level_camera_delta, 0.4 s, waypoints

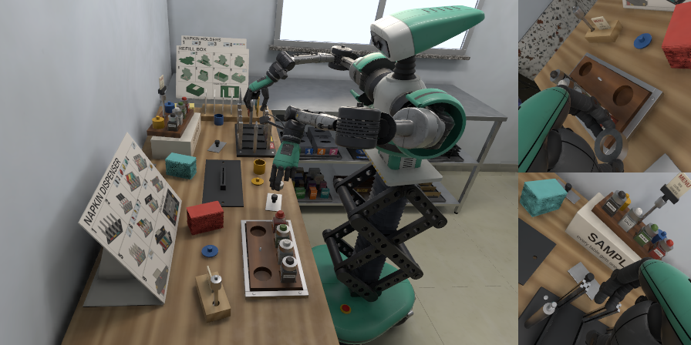R 26 551 1388, 0 100 0, -100 0 -7, 30, tips 15 24 124, 24 69 126, 6 69 125, -10 40 66, -22 39 59. L 103 623 938, -1 100 0, 29 0 96, 31, tips 15 -23 124, 24 -69 126, 6 -69 125, -10 -42 56, -22 -41 51. Base. Camera 751, 4 53 85, 100 -7 0

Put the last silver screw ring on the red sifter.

R500500500500500500501t500500500r500499500l501500500 L509508406499459499485t502481495i498511497m500509497r500500501l500500500 B500500500
